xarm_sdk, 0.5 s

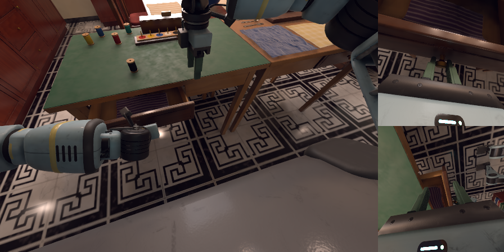R 590 -150 888, 0 1 -100, -100 0 0, 58. L 543 72 690, 69 1 -72, 1 -100 -1, 25. Base. Camera 226 -20 1138, 52 -16 -84, -30 -96 0
right.set_servo_cartesian([590.4, -150.0, 887.8, -179.9, 0.5, -89.8])
right.set_gripper_position(449)
left.set_servo_cartesian([542.6, 72.5, 690.0, -179.4, -43.8, -0.1])
left.set_gripper_position(197)
base.move(0.0, 0.0, 0.0)

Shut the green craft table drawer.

right.set_servo_cartesian([591.3, -150.2, 887.4, -179.9, 0.5, -89.8])
left.set_servo_cartesian([596.6, 73.2, 692.4, -179.5, -50.5, -0.1])
left.set_gripper_position(3)
